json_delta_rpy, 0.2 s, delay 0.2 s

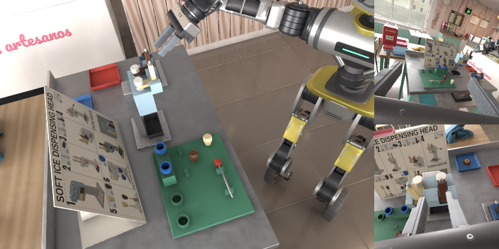R 456 -433 323, 68 -40 -61, -48 -88 4, 32. L 348 337 395, 59 -80 -7, -80 -60 8, 110. Camera 895 130 833, -41 -48 -78, -66 75 -11

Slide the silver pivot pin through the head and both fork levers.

{"right": {"position": {"x": -3.6, "y": 27.3, "z": -9.9}, "rotation": {"roll": -2.5, "pitch": 1.8, "yaw": 7.1}}}
